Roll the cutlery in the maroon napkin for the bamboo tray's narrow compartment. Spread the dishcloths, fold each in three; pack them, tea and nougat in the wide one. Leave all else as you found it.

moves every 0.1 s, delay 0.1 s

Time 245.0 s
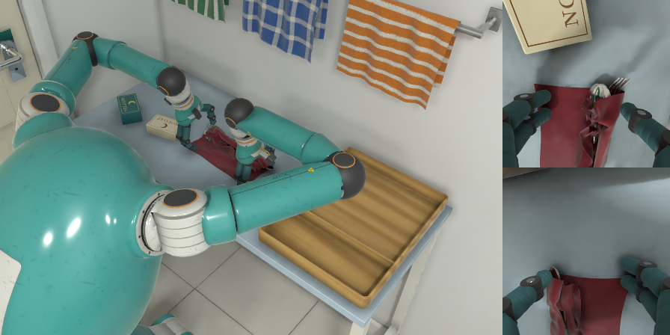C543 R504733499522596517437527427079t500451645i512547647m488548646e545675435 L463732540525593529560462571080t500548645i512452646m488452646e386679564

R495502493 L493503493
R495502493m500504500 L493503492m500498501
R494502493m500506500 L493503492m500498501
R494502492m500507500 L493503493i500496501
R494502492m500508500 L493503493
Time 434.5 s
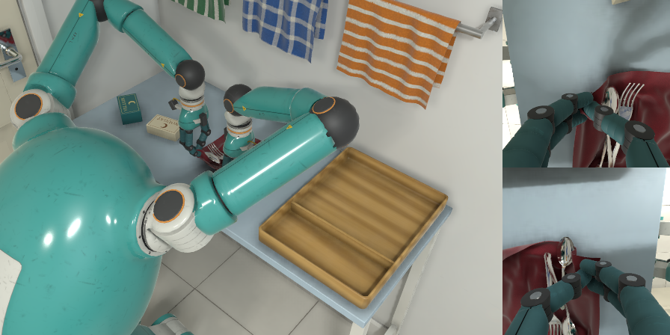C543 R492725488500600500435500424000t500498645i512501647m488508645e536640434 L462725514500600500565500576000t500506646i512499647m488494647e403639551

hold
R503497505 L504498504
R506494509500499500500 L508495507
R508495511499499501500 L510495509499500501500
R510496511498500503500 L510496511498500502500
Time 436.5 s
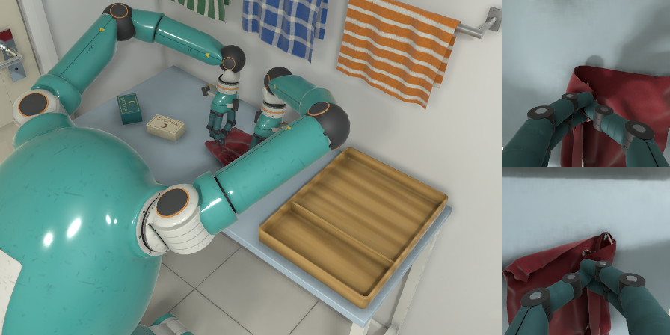C543 R506729506484597482437476426000t500498645i512501647m488508645e535653446 L477729531484597482563524574000t500506646i512499647m488494647e415653552

hold
hold
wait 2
R501501501 L501501501
R502502502 L502502502
R503504503 L503503503
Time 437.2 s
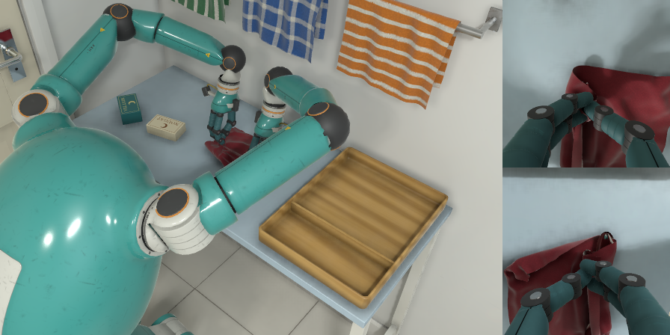C543 R506729506484597482437476426000t500498645i512501647m488508645e535653447 L477729531484597482563524574000t500506646i512499647m488494647e415653552

R503504503 L503503503
R503503503 L503504503
R503503503 L503504503
R503504503e498500503 L503504504
R503504503 L503504504e504500498
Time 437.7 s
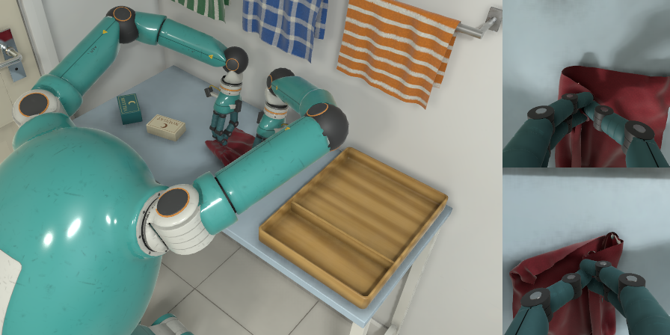C543 R508731508484597482437476426000t500498645i512501647m488508645e535654448 L479731533484597482563524574000t500506646i512499647m488494647e416655552

R502504504 L502504503
R502504503 L502503502
R503505502 L502504503
R502504502 L502503502500499500500
L501502501
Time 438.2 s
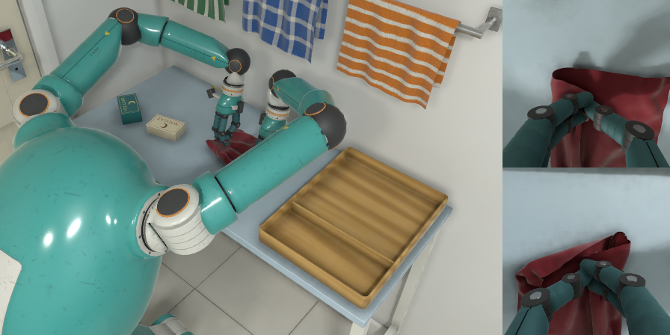C543 R509733509484597482437476426000t500498645i512501647m488508645e534655449 L480733534484597482563524574000t500506646i512499647m488494647e418655551

R500500500
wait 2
Rt500506496i500494496m500498499 Lt500492496i500505497m500507497
Rt500495500i500505499m500505501 L500500500501501499500t500502498i500494499m500497499
R501499500501500499500t500484501i500516500m500511502 Lt500513500i500483500m500487500
Rt500481501i500518500m500513501 L501500501501500499500t500516500i500480500m500485500
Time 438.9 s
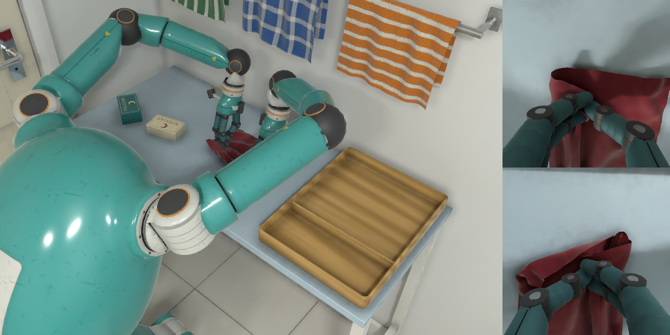C543 R509733510484597482437476426000t500497644i512502646m488508645e534655450 L480734534485597482563523574000t500506645i512499646m488494647e418656552

R501500500501500499500i500516501m500510501 Lt500514501i500483501m500486501
L500500500501500499500t500507500i500491500m500493500
R500500501501500499500i500504500 L500500500t500502500
hold
hold
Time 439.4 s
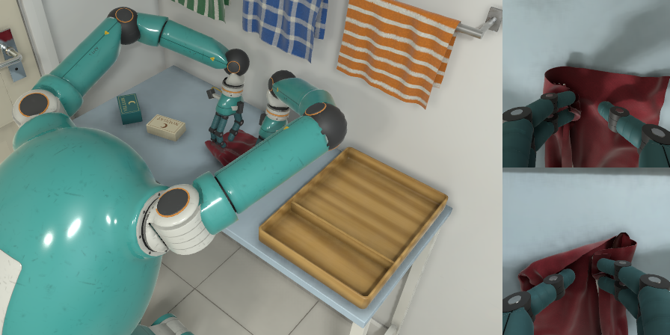C543 R509733510486598484437479426026t500478645i512521647m488521647e534655449 L480734534486598484564521574027t500522645i512479646m488479647e417655552

R500499500t500499500i500501500m500501500 L500499500501500500500t500501500i500499500m500499500
R501491502502501499500t500495500i500505500m500505500 L501491501502500499500t500504500i500495500m500496500
R502483503504502497500 L502482503504499497500
R503480504505504495500m500503500 L503479504506497496500
R503482505505506495500 L504481505506495496500
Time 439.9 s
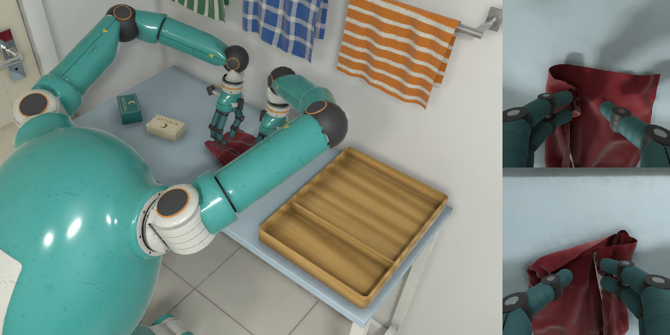C543 R510729511488598487435483426033t500474645i512525647m488525647e534652448 L481730535489599487563517575033t500525645i512475646m488476647e416652551

R504489506503508496500 L504489506504492497500t500501500
R504497505501511498500 L503496505502489499500
R503501505500512499500 L503500505501488500500
R503500505500512499500 L503500505501488500500
R502500505500512499500 L503500504501488500500
